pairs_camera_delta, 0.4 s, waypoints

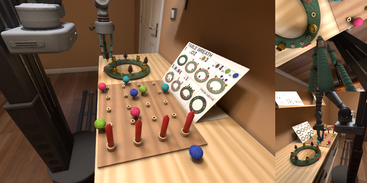R -201 -239 852, -4 83 56, 43 52 -74, 37. Base. Camera 457, 3 -83 -56

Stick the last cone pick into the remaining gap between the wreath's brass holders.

position x=-20 y=-65 z=+79 rotation rx=+0.1 ry=+0.3 rz=-0.5 grip=-4 | base forward=+0 left=+0 turn_left=+0.0
